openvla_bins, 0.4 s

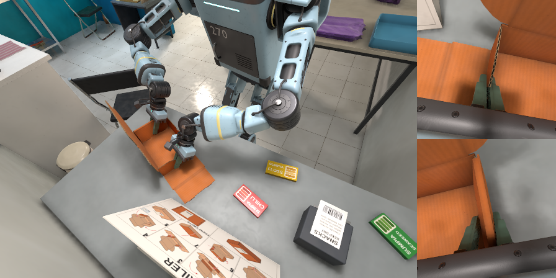R -267 -45 905, -29 79 54, -61 -59 53, 25. L -136 107 785, -34 78 52, -59 -61 53, 3. Base. Camera 700, -11 -59 -80

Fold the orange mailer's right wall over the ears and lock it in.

128 130 133 128 127 127 28 128 128 128 128 128 128 0 128 128 128
